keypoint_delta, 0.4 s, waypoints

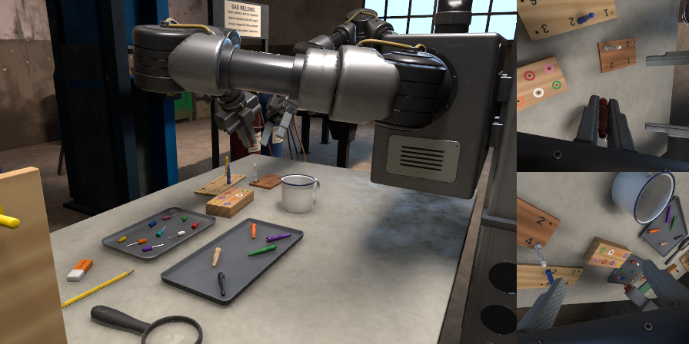R 40 238 1111, -33 78 -54, 41 -39 -82, 95. L -23 231 1036, 29 85 45, 71 -50 49, 11. Base. Camera 397, 0 29 96, 100 0 0

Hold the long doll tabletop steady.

R454503525601533525435511526 L439519559451539448468520434 B500500500
